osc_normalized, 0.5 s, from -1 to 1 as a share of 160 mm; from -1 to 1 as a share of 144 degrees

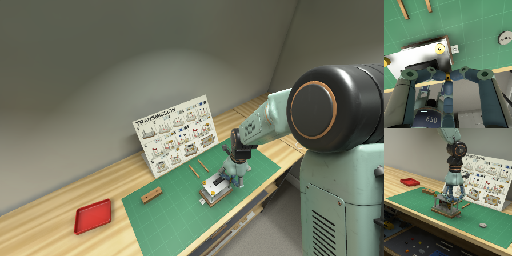R 422 -11 90, 1 1 -100, -25 -97 -1, 10, tips 0 -13 132, 12 6 132, -11 7 132. Base. Camera 57 201 725, 75 -8 -66, -11 -99 0

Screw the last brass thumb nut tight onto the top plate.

[0.001, 0.003, 0.009, 0.001, 0.002, -0.345, 0.82, 0.000, -0.027, 0.008, 0.043, 0.020, 0.020, -0.037, 0.031, 0.018, 0.000, 0.000, 0.000]
